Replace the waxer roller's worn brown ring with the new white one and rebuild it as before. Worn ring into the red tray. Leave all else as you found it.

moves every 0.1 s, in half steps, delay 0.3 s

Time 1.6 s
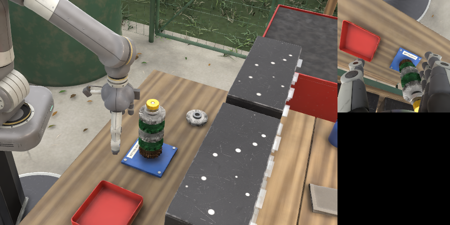C538 R469696476500600500502500600152t500408676i530590678m500590678r470590678e382590502

hold
Ri500503499r500503499
Ri500513494r500513494
Ri500520490r500520490
Ri500527483r500527483
Ri500521485r500521485
Ri500513490r500513490
Ri500507494r500507494
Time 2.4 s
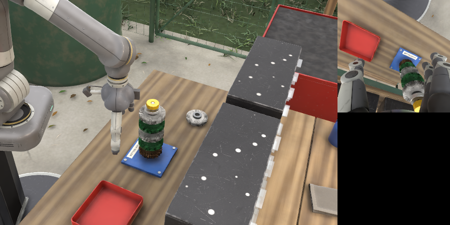C538 R469696476500600500502500600152t500408676i530606671m500590678r470606671e382590502

hold
Rt500501500i500501499m500499500r500501499
R500488500t500509500m500491500
R500470500t500512500m500488500
R500448500t500511499m500489499
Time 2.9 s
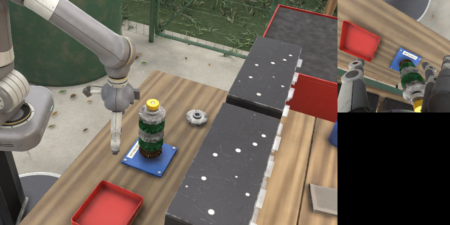C538 R469695476500600500502500600152t500407676i530624657m500590678r470624657e382590502

R500430500t500509499m500490499
R500418500t500507500m500489500
R500414500500502500500t500507500m500488500
R504424503500516502500t500507500m500488500
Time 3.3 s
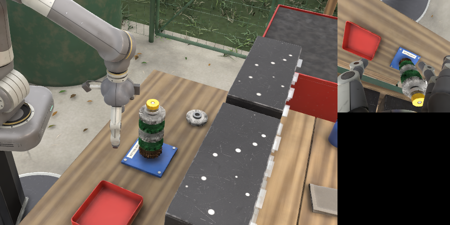C538 R469689476500600500502500600135t500419676i530625657m500578678r470625657e379589503

R509438507500536502500t500507500m500488500
R513464508500558502500t500508500m500488500
R515486510500578500500t500508499m500488500
R518500512500588500500t500509499m500488500
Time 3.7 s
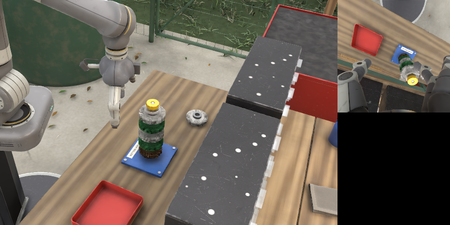C538 R470671476500600500507500600113t500427676i530625657m500563678r470625657e376589504

R520504514500590500500t500509500m500488500
R518506512502588500500t500510500m500489500
R518506512502588500500t500510500m500495500
R518504512500588500500t500510500m500496500
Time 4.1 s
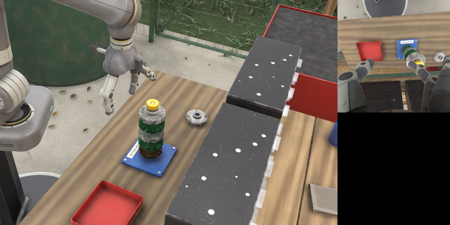C538 R473666478500600500558500581089t500436676i530625657m500549678r470625657e378589504

R518504514500590500500t500511500
R518504512500592498500t500512500
R518504512500592498500t500502500m500496500
R516504512500592500500t500508499i500496504m500484497r500496504
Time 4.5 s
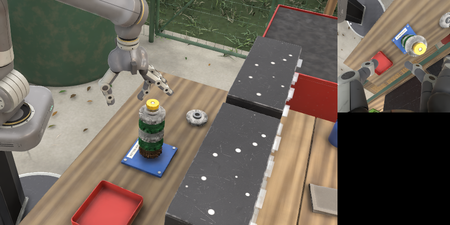C538 R477667481499600500596501526069t500447676i530625657m500540678r470625657e381589503

R518504512500592500500t500505500i500500499m500500499r500500499
R518504512500592498500t500510499i500497502m500491498r500497502
R516504512500592498500t500502500i500502498m500508501r500502498
R516504514502592500500
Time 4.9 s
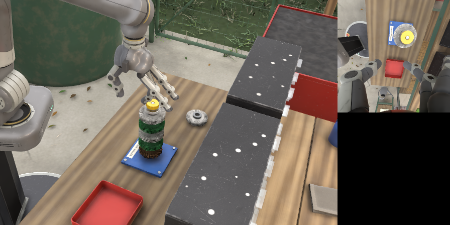C538 R481668484500600500590500457054t500455676i530624658m500533678r470624658e384590503

R516506512502594500500
R516506512500594500500m500503501
R516504514500592500500
R516504514500592500500
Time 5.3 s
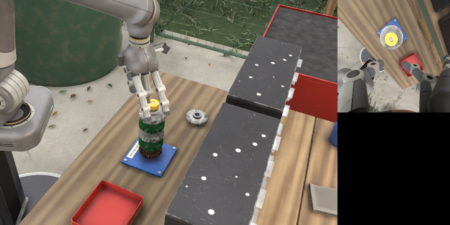C538 R485669486500600500540500409050t500461675i530624657m500534677r470624657e388590502

R516504514500592500500
R518504514500592500500
R518504514500592498500
R516504514500592500500
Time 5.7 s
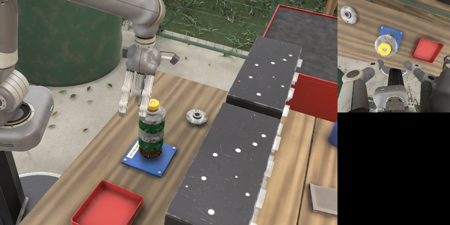C538 R488670489500600500470500405053t500461675i530625657m500538678r470625657e391591502

R516504516500592500500
R518506514500588500500
R514504514500580500500
R511502511500564500500
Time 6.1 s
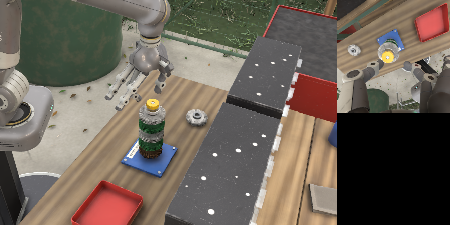C538 R492671492500600500415500447053t500461675i530625657m500537678r470625657e394591503

R509502507500544500500
R504502503500526500500
hold
hold
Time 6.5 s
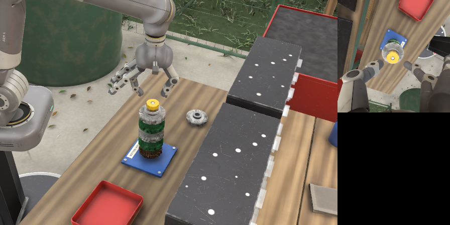C538 R495672496500600500400500505053t500461675i530625657m500537678r470625657e397592503

hold
R498516498500494498500
R496532497500492498500
R496538499500492500500
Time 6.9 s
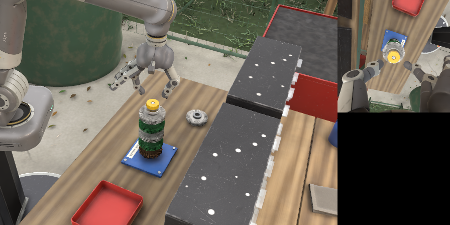C538 R496672496500600500401500516053t500461675i530625657m500537678r470625657e398592504

R498538498
R498534500
R500526500
R500514500
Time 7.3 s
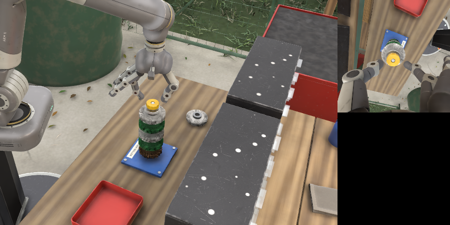C538 R495678496500600500401500512053t500461675i530625657m500537678r470625657e398592503

hold
hold
Rt500504501m500495500
Rt500504500
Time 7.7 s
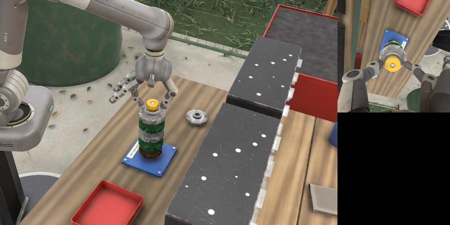C538 R495684496500600500401500511053t500461675i530625657m500537678r470625657e399593503

Rt500505500m500495500
Rt500505500m500495500
Rt500505500m500495500
Rt500499500m500495500
Rt500499500m500495500
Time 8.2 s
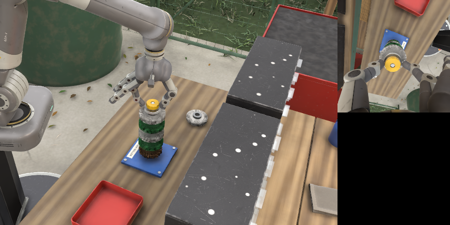C538 R495684496500600500401500511045t500464676i530625657m500533678r470625657e399593503

Rm500495500
Rt500505499m500494498
Rt500516496i500494505m500479493r500494505
Rt500525492i500493506m500466485r500493506
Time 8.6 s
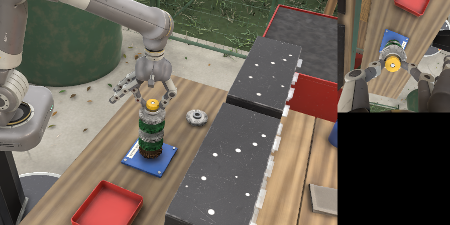C538 R495684496500600500401500511038t500465676i530625657m500527678r470625657e399593503

Rt500527490i500492506m500462481r500492506
R500500500500498500500t500528490i500492506m500461481r500492506
R500498500500494500500i500492506r500492506
R500498500500488500500i500492505r500492505
R500498500500478500500i500492505r500492505
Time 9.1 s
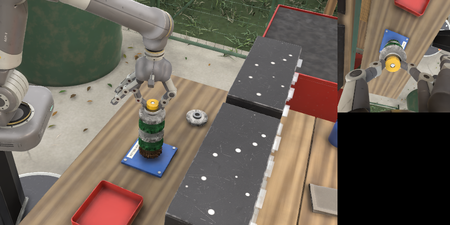C538 R495684496500600500401500511034t500468676i530618662m500525678r470618662e399593503

R500498500500468500500i500492505r500492505
R500498500500456500500i500492505r500492505
R500498498500442500500i500492504r500492504
R500500498500424500500i500492504r500492504
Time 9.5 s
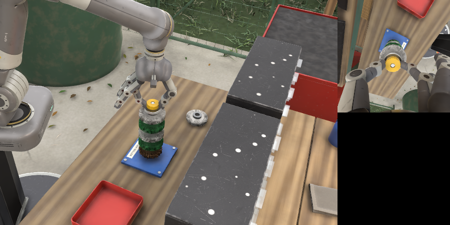C538 R495684495500600500400500501034t500468675i530608669m500525678r470608669e399593503

R502500500500410500500
R502500500500404500500
R502500500500404500500
R500500500500404500500
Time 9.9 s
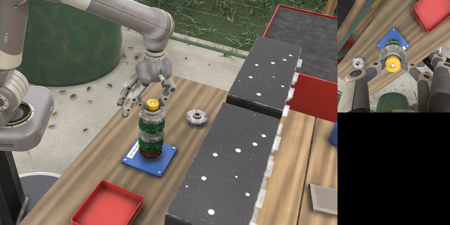C538 R495684495500600500409500458034t500468675i530598674m500525678r470598674e399593503

R500500500502404500500
R502500500500404500500
R502500500500404500500
R500500500500404500500
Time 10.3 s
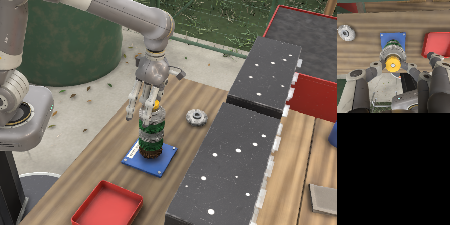C538 R495684495500600500461499408033t500468675i530596676m500525678r470596676e399593502

R500500500500404500500
R500500500500404500500
R500500502500404500500e500500488
R500500502500404500500
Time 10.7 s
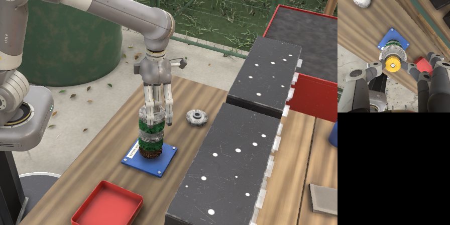C538 R496684495500600500533500406033t500468675i530596676m500525678r470596676e400593501

R500502500500404500500
R500502502500404500500
R500502500500404500500
R500502500500404500500
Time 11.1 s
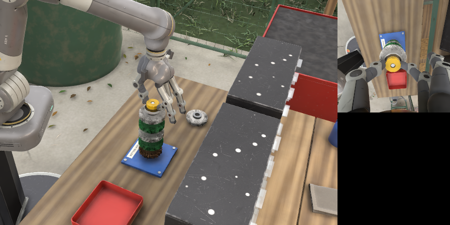C538 R496684495500600500588500452033t500468675i530596676m500525678r470596676e400593499

R498502500500404500500
R498502500500404500500
R498502500498404500500
R498502500498404500500
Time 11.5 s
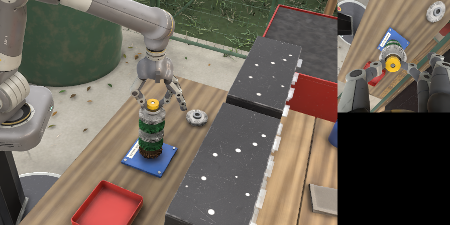C538 R496684496501600500597499524033t500468675i530596676m500525678r470596676e399593499

R498502500500404502500
R498502500500404502500
R498502500500404500500
R498502498500404500500
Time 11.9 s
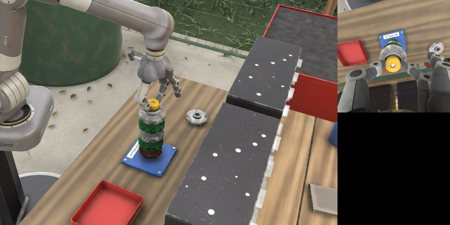C538 R496684496501600500555500583033t500468675i530596676m500525678r470596676e399593498

R498504498500404500500
R500504498500416500500
R500504498500434500500
R500504500498458500500
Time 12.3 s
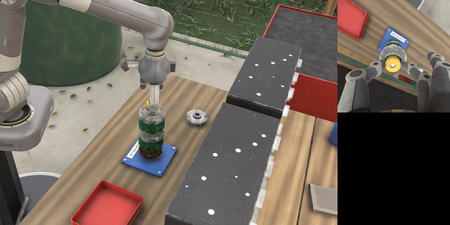C538 R495684496500600500485500599033t500468675i530596676m500525678r470596676e399593497

R500504500498482500500
hold
hold
Rt500519494i500499500m500471489r500499500
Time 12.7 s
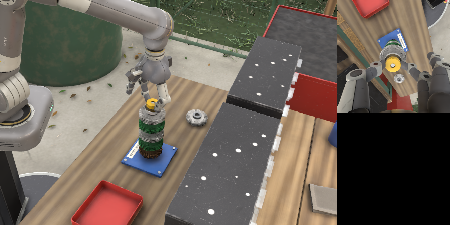C538 R495684496500600500438500579033t500468675i530596676m500525678r470596676e399593496

R500504500500504500500t500506499i500499500m500491498r500499500
R500504500500506500500t500499500i500501500m500501500r500501500
R500504500500508500500t500498500i500501500m500502500r500501500
R500504500500522500500t500497500m500502500
R500502500500542500500t500496500i500502499m500504500r500502499
